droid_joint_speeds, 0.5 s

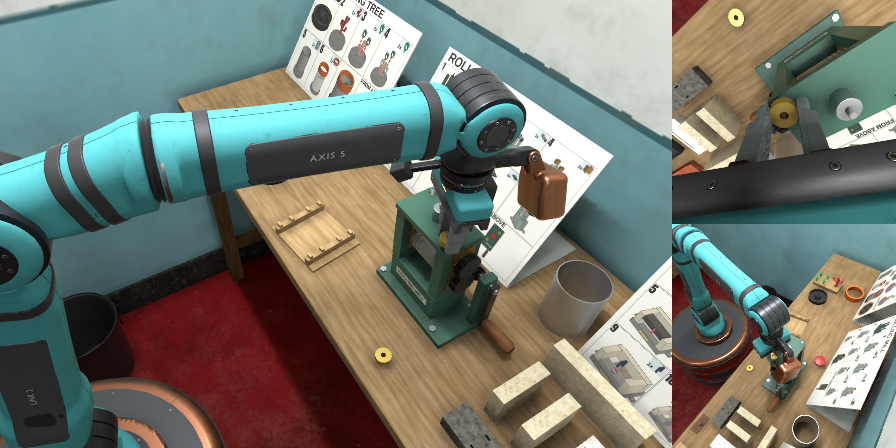R joints 24 7 85 0 88 6, 678 -269 224, 0 0 -100, 50 87 0, 26. Camera 226 -553 800, 43 53 -73, 77 -64 0

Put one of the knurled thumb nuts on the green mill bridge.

[0.00, 0.00, 0.00, 0.00, -0.01, 2.05, 1.00]
